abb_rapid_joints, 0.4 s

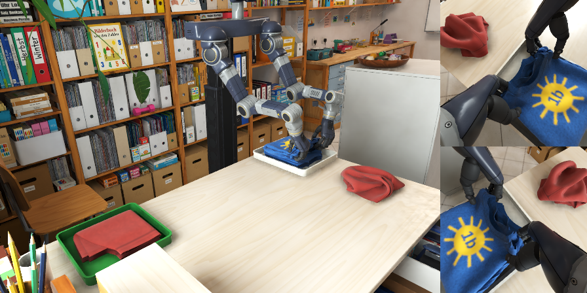R joints -23 36 36 64 -1 -97 -25, 501 -102 75, -59 9 -81, 75 44 -49, 20, tips 15 29 124, 21 65 126, 4 64 125, -13 66 122, -29 69 110. L joints 4 38 -26 59 35 -88 -3, 506 54 76, -59 -7 -80, -73 48 50, 22, tips 14 -30 124, 22 -64 126, 4 -70 125, -12 -67 121, -27 -69 109. Torso joints 633. Base. Camera 1346 -1306 717, -69 61 -38, 68 73 -5
T_ROB_R: MoveAbsJ [-23.4,36.3,36.1,63.6,-0.5,-96.5,-25.2], vmax, fine, tool0;
T_ROB_R: g_MoveTo 20.4;
T_ROB_R: Set_thumb [15.3,29.0,124.3];
T_ROB_R: Set_index [21.0,64.7,126.4];
T_ROB_R: Set_middle [4.4,64.1,124.7];
T_ROB_R: Set_ring [-13.0,66.2,121.7];
T_ROB_R: Set_little [-28.5,68.5,110.2];
T_ROB_L: MoveAbsJ [4.2,37.5,-25.7,58.9,34.7,-88.3,-3.1], vmax, fine, tool0;
T_ROB_L: g_MoveTo 21.9;
T_ROB_L: Set_thumb [14.5,-29.8,124.0];
T_ROB_L: Set_index [21.8,-64.0,125.5];
T_ROB_L: Set_middle [4.4,-69.5,125.5];
T_ROB_L: Set_ring [-12.5,-66.9,121.5];
T_ROB_L: Set_little [-27.3,-68.6,109.4];
Set_torso [633.1];
Set_base [0.0,0.0,0.0];

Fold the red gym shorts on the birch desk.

T_ROB_R: MoveAbsJ [-23.6,36.1,35.8,64.0,-0.6,-96.2,-25.2], vmax, fine, tool0;
T_ROB_R: g_MoveTo 31.3;
T_ROB_R: Set_thumb [15.1,23.9,124.4];
T_ROB_R: Set_index [20.8,69.2,125.0];
T_ROB_R: Set_middle [4.4,70.1,125.7];
T_ROB_R: Set_ring [-13.0,70.2,121.7];
T_ROB_R: Set_little [-27.5,71.5,109.2];
T_ROB_L: MoveAbsJ [4.3,36.9,-25.9,60.2,34.3,-87.9,-3.1], vmax, fine, tool0;
T_ROB_L: g_MoveTo 30.7;
T_ROB_L: Set_thumb [15.0,-24.1,124.1];
T_ROB_L: Set_index [20.4,-70.0,125.4];
T_ROB_L: Set_middle [4.4,-69.0,125.7];
T_ROB_L: Set_ring [-12.5,-70.5,121.4];
T_ROB_L: Set_little [-27.8,-72.0,109.5];
Set_base [-0.1,-0.2,0.0];
